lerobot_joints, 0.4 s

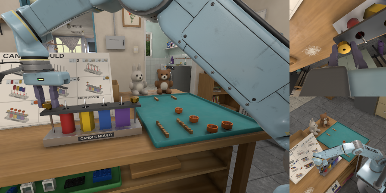R joints -58 41 -6 63 -23 92 45, 409 508 117, 0 0 -100, -34 -94 0, 29. Torso joints 350. Base. Camera -26 321 232, 94 -23 -25, -24 -97 -1
{"j1.pos": -58.4, "j2.pos": 40.5, "j3.pos": -6.1, "j4.pos": 62.7, "j5.pos": -22.9, "j6.pos": 91.8, "j7.pos": 45.3, "grip.pos": 40, "t1.pos": 349.6, "forward.pos": 0.0, "left.pos": 0.0, "turn_left.pos": 0.0}

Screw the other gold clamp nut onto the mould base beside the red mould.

{"j1.pos": -63.3, "j2.pos": 41.2, "j3.pos": -18.4, "j4.pos": 63.4, "j5.pos": -14.7, "j6.pos": 92.6, "j7.pos": 89.9, "grip.pos": 33, "t1.pos": 349.5, "forward.pos": 0.0, "left.pos": -0.1, "turn_left.pos": 0.0}
